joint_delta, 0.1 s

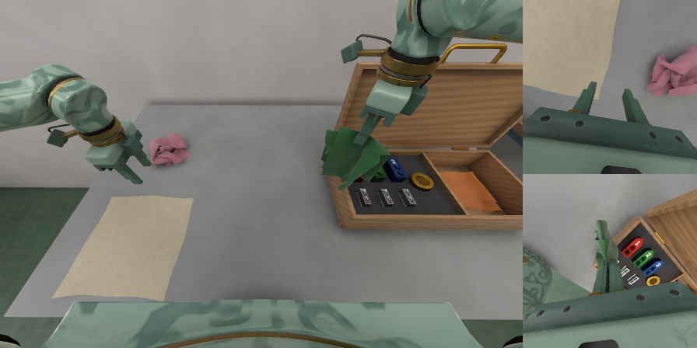R joints 124 49 -100 115 145 -112 46, 433 -208 242, 0 -1 -100, 83 -56 0, 3. L joints 115 66 -111 117 -117 97 -71, 433 319 122, 0 0 -100, 100 -1 0, 48. Torso joints 287. Base. Head 0 54. Camera 159 0 492, 58 0 -81, 0 -100 0

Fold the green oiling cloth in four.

R519531479506501501556503 E499500
